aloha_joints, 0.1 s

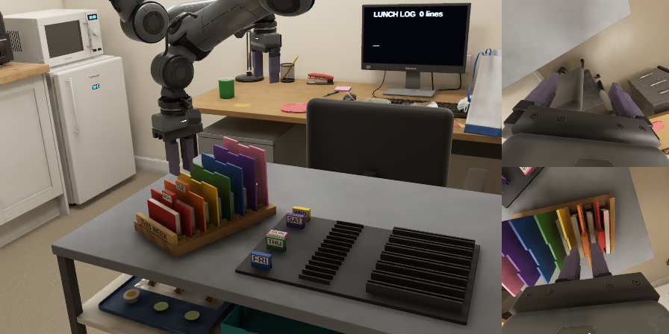R joints 57 3 -120 102 -66 -39 84, 178 2 994, 0 0 -100, -96 -27 0, 24. L joints 23 4 10 75 0 -98 -11, 555 350 1087, 0 0 -100, 0 100 0, 94. Torso joints 730. Base. Camera -128 -1056 1410, 38 85 -36, 91 -42 -4
[0.400, 0.078, 0.183, 1.310, 0.000, -1.717, -0.200, 1.00, 0.993, 0.049, -2.097, 1.779, -1.146, -0.678, 1.461, 0.25, 0.730, 0.000, 0.000, 0.000]

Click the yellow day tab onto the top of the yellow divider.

[0.401, 0.078, 0.183, 1.310, 0.001, -1.717, -0.199, 1.00, 0.999, 0.065, -2.099, 1.789, -1.140, -0.679, 1.451, 0.25, 0.730, 0.000, 0.000, 0.000]
